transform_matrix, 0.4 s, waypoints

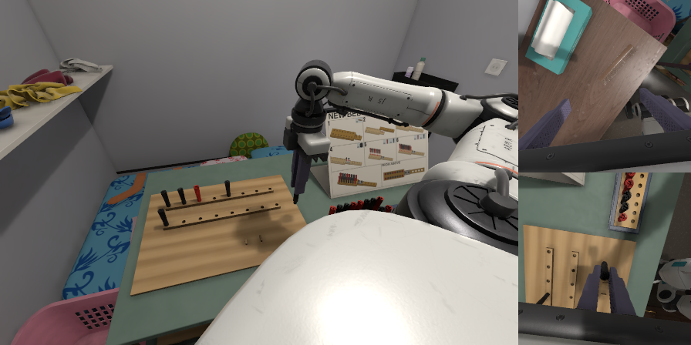R 276 -467 939, 1 0 -100, -76 65 -1, 16. L 491 385 1044, 0 0 -100, 0 -100 0, 128. Base. Head -55 38. Camera 119 -71 1307, 45 -65 -62, -82 -57 0
right matrix: -0.654 -0.756 0.006 0.276 -0.756 0.654 -0.002 -0.467 -0.003 -0.006 -1.000 0.939; gripper: 0.016
left matrix: 1.000 0.000 0.000 0.491 0.000 -1.000 -0.001 0.385 0.000 0.001 -1.000 1.044; gripper: 0.128
base: 0.000 0.000 0.000
head: -0.960 0.664

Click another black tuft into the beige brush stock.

right matrix: -0.655 -0.756 -0.004 0.147 -0.756 0.655 -0.002 -0.549 0.004 0.002 -1.000 0.944; gripper: 0.012
left matrix: 1.000 0.000 0.000 0.491 0.000 -1.000 0.000 0.385 0.000 0.000 -1.000 1.043
